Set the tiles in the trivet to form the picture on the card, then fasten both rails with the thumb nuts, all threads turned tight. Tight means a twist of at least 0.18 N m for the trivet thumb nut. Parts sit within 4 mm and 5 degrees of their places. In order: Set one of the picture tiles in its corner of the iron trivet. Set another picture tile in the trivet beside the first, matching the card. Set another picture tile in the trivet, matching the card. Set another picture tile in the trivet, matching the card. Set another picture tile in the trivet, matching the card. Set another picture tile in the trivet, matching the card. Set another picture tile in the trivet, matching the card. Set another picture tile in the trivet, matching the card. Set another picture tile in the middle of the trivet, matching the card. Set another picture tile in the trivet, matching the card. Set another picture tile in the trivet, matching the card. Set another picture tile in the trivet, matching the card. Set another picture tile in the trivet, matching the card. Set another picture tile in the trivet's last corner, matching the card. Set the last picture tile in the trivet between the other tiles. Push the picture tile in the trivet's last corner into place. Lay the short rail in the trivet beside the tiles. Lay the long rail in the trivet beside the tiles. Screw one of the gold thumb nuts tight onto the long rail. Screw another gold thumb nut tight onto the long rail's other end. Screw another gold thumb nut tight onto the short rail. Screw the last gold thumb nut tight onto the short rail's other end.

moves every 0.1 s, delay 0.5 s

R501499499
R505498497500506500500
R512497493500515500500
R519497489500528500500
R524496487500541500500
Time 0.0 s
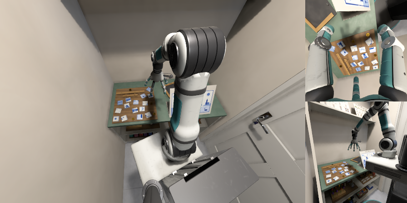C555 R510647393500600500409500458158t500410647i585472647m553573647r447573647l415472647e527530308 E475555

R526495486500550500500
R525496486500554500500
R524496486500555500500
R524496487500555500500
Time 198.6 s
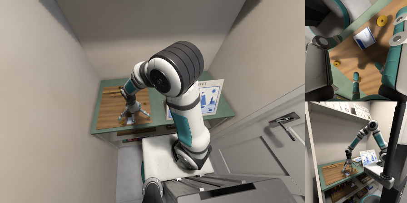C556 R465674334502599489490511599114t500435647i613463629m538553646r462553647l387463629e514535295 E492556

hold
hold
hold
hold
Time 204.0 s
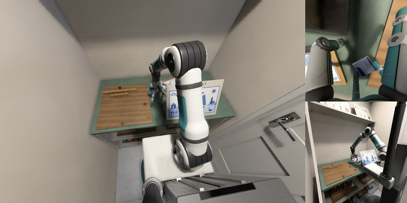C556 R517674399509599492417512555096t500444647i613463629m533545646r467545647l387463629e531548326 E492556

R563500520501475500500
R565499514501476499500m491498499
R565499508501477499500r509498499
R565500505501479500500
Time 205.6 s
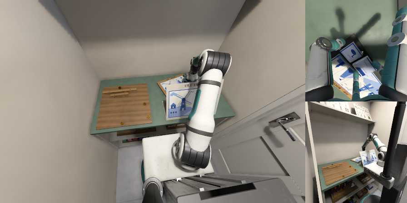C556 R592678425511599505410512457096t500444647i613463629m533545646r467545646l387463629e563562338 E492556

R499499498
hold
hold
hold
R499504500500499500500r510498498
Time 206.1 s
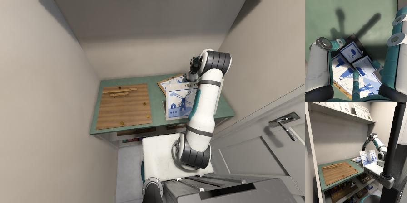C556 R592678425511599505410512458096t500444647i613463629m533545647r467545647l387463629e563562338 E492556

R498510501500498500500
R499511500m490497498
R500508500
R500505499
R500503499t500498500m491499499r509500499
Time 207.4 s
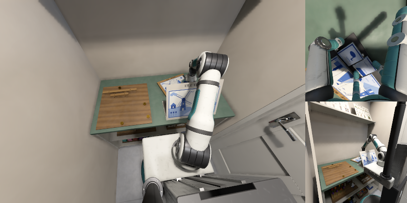C556 R591684426511599505411512456105t500438647i613463629m533549647r466550647l387463629e563564340 E492556

Rm500502500
R501498499501500501500r499501500
R506496500507500504500m501500500
R511494502513500507500m503498500r499500500
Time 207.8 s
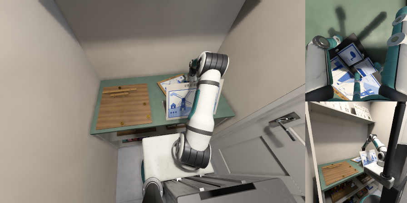C556 R591683426511599505411512456114t500435647i613463629m534555647r465555647l387463629e563564340 E492556

R508495503510500505500m503497500r497497500
R499498505m503497500
R492499509501500500500
R490499510
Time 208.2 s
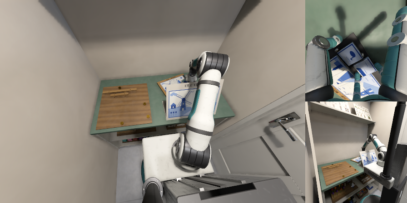C556 R592683426508599509411512456116t500435647i613463629m535557647r465556647l387463629e564563339 E492556

R491499508
R493499506
R496499503
hold
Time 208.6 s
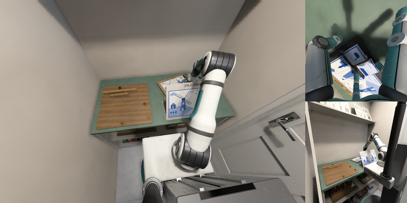C556 R592682429504598518410512458116t500435647i613463629m539554647r462554647l387463629e565562338 E492556

Rm498500500
hold
Rt500501500m498501500r501499500
R502498498t500504500m499501500r503496500
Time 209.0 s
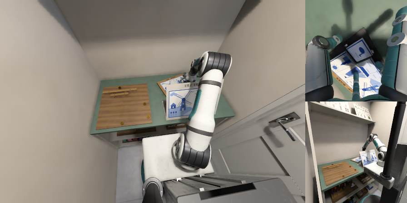C556 R589682432504598518410512457116t500435647i613463629m540553647r461553647l387463629e564563339 E492556

R503497496t500508500r505493500
R503495495t500510500r506491500
R502492496t500508500r506491500
R501488498t500506500r507491500
R502487499t500506500r507490500
R507490498500502500500t500508500r507490500
R511494496500506500500t500510500r507490500
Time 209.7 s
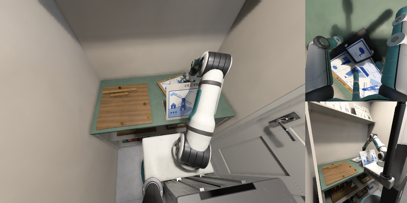C556 R590682431504598518410512458109t500440647i613463629m539554647r465549647l387463629e564562338 E492556

R508497497499517499500t500511500r507490500
R503499498499527499500t500512500r503496500
R500500499499535498500r503495500
R501499499499539498500t500506500r502497500
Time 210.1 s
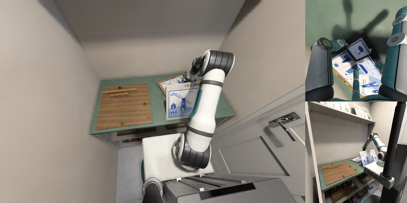C556 R591677431504598518410512458094t500449647i613463629m539554647r472538647l387463629e565560336 E492556

R501499500498542499500t500503499m498498500r502497499
R501499500498544499500t500507497i498501502m495494500r504495498l502501502
R501500500497547499500t500502500i500501500m498498500r501499500l500501500
R501500500497549500500i500500499m497497500l500500499
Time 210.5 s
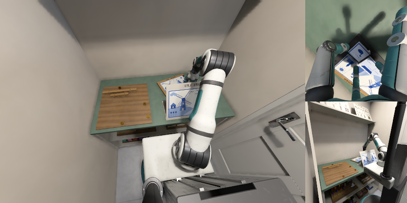C556 R594676430510598515402512487077t500463647i613463629m539554647r479529647l387463629e564561337 E492556

R502500500498551500500i501500499m497496500r499502501l499499499
R502499499498551501500i501499499m495493500l499499499
R502499499498551501500m494491500
R503500499498551502500m493490500
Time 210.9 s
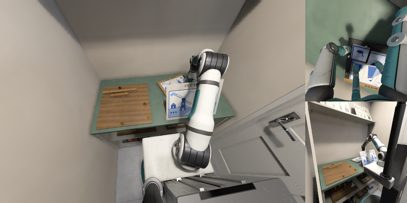C556 R595676429518598503414515548067t500469645i612464630m537550647r482525646l388464630e562566342 E492556

R503501499498551502500m493490500
R503500499499552502500m493490500
R502500499499551503500m493490500
R503500498500551503500m493490500
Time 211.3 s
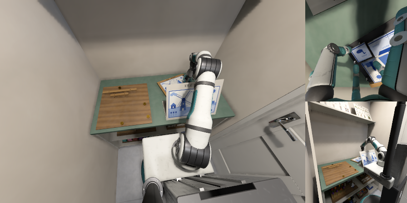C556 R595676429513598486471517594064t500468647i613463629m533546647r481526647l386463628e565577347 E492556

R502501497500551503500t500504498i499501501m499498499r502497499l499500499
R501500498501551502500t500500499i500501500m499499500r499500500l497499497
R501501498502551502500t500499500m498498500r499500500
R501500498502549502500i501500499r499501500
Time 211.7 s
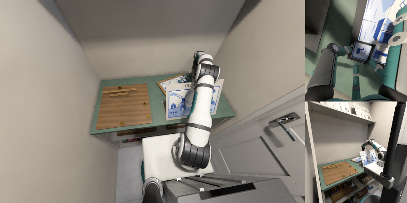C556 R596677429496598480546520587055t500468647i613463629m525534647r481526647l389464631e570585348 E492556

R500500497502544502500m498497500
R499501498502535501500i500499500
R499502498501524500500
R500508499500512500500
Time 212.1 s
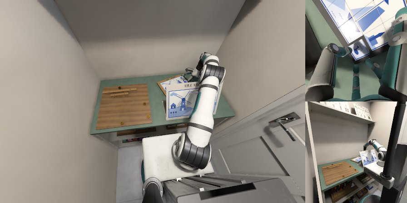C556 R596678429480597490593522530049t500470646i612464630m521529646r482525646l389464631e575579345 E492556

R500511499
R499510499
R497506500
R493503502
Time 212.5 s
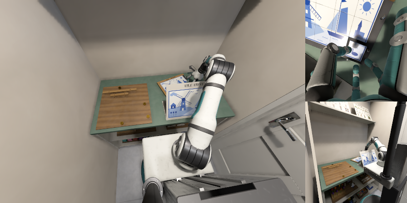C556 R596679429477597506593524473048t500468647i613463629m519526647r481526646l388463630e575572341 E492556

R490500504
R489499504
R491499502
R495499500
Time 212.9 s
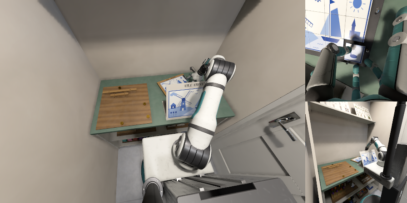C556 R596683429477597508591524467048t500468647i613463629m519526647r481526646l388463630e575573342 E492556

hold
R499499500
hold
R500499499r501498500
